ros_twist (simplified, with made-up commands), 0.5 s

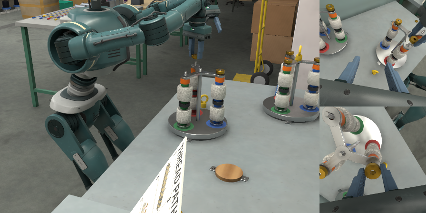R 411 104 285, 0 0 -100, -90 43 0, 33. L 427 321 342, 48 -57 -67, -77 -64 0, 55. Base. Camera 773 -1268 698, -32 85 -41, 94 35 0

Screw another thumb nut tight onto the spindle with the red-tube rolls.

right_twist: {linear: {x: 0.000, y: 0.000, z: 0.000}, angular: {x: 0.00, y: 0.00, z: 0.00}}
right_gripper: {position: 0.000}
left_twist: {linear: {x: -0.044, y: 0.044, z: -0.006}, angular: {x: 0.00, y: 0.00, z: 0.00}}
left_gripper: {position: 0.055}
cmd_vel: {linear: {x: 0.000, y: 0.000}, angular: {z: 0.000}}
